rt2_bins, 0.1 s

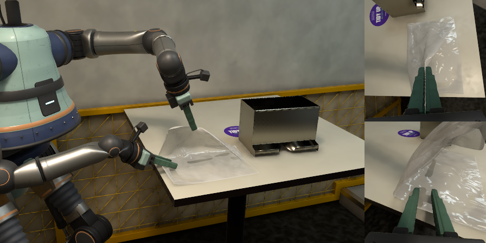R 466 161 764, 41 77 -48, 88 -47 0, 24. L 535 177 902, 12 42 -90, 69 -69 -24, 2. Camera 999 -807 1322, -42 83 -35, 89 45 1

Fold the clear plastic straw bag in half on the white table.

0 128 128 128 128 128 128 179 134 123 117 131 131 130 242
